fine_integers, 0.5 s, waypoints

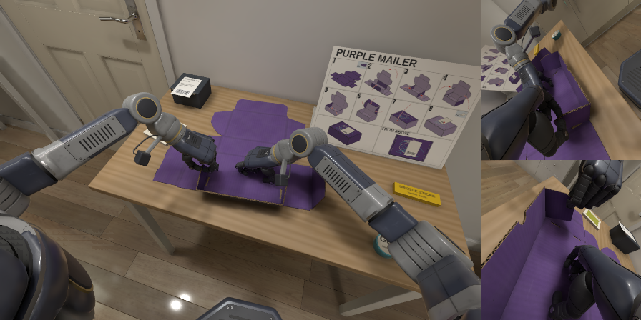R 506 54 779, 2 1 -100, 19 98 1, 29, tips 15 17 107, 16 78 108, 6 44 74, -10 40 66, -22 39 59. L 458 195 848, 8 0 -100, -4 100 0, 0, tips 18 -37 106, 19 -51 108, 7 -45 63, -10 -42 57, -22 -41 51. Base. Head 12 52. Camera 102 15 1387, 60 13 -79, 21 -98 0
50570,5428,77911,2998,31129,139,2936,1540,1666,10676,1583,7839,10753,633,4367,7443,-989,3988,6603,-2154,3898,5937,45753,19462,84823,-681,30564,-3,0,1792,-3715,10595,1925,-5090,10773,660,-4475,6327,-977,-4185,5661,-2181,-4132,5111,0,0,0,2099,9060

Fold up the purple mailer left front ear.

50249,5314,76143,2938,31258,-14,2855,1720,1626,10788,1581,7629,10867,651,4373,7481,-995,3986,6608,-2124,3917,6018,48465,19647,82756,-682,30571,-10,5,2081,-5635,9392,2332,-3283,9246,660,-4463,6233,-1075,-4270,5570,-2179,-4227,5119,4,-13,-1,2095,9059
